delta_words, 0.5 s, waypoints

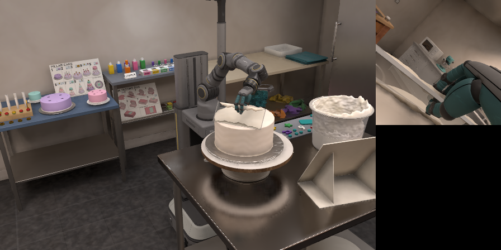R 194 579 1370, -28 87 -40, -55 -49 -68, 0, tips 8 26 105, 18 37 99, 3 41 101. Base. Camera 895, -2 42 91, 100 4 0

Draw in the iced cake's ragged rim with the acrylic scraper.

R right 20 up 9 away 36 tipaway 0 close 1t503516496i498494496m501495497 B500500500
